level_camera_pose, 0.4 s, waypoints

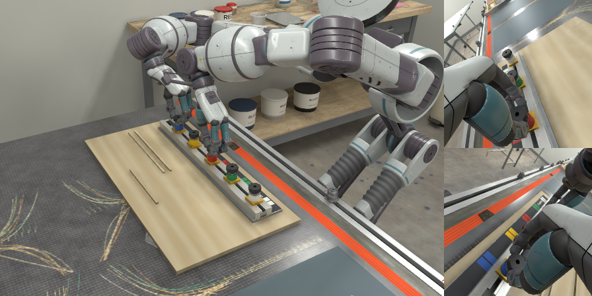R -136 710 1378, 2 100 -2, 72 -3 -69, 25, tips 21 34 153, 34 79 154, 9 79 155. L -22 710 1191, 1 100 -4, -58 4 81, 25, tips 21 -34 153, 34 -79 155, 9 -80 154. Base. Camera 806, 0 52 86, 100 -1 0
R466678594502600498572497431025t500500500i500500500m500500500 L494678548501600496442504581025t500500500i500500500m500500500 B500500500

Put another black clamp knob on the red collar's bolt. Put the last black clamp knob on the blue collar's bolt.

R466678594501600497542497409008t502519496i498491498m499491497 L494678548500600497477503597008t503482496i499510497m499507498
